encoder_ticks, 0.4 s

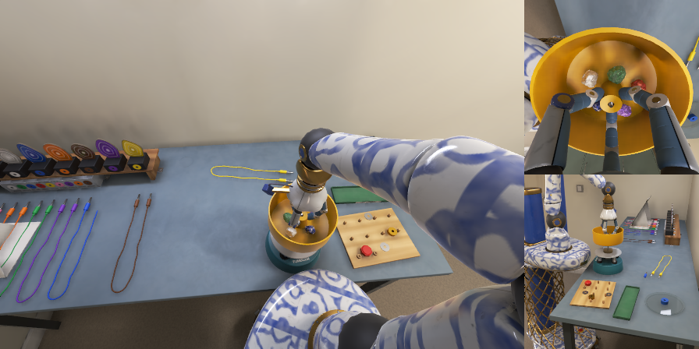R joints -55 -4 -20 130 -1 54 50, 306 166 220, 0 0 -100, 97 -25 0, 27, tips 0 -21 146, 18 10 146, -20 12 146. Torso joints 586. Base. Head 19 52. Camera 11 175 753, 58 20 -79, 32 -95 0
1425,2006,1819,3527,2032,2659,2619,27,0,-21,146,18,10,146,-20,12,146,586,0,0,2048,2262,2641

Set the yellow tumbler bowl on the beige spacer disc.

1433,2057,1819,3571,2054,2566,2596,12,0,-6,139,0,0,136,-2,0,136,586,0,0,2048,2261,2641
